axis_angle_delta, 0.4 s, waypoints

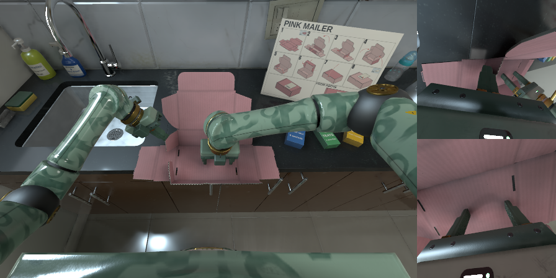R 411 -32 876, 13 0 -99, 0 -100 0, 78. L 480 149 916, 0 -56 -83, 2 -83 56, 0. Base. Head 0 54. Camera 123 1 1405, 58 0 -81, 0 -100 0

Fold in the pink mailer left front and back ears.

right position: 0.0 -0.2 -0.9; gripper: 7.8
left position: -0.3 -5.6 0.1; rotation: 0.93 -0.37 -0.07 1.4; gripper: 0.0
base: 0.0 0.0 0.0
head: -0.1 0.0
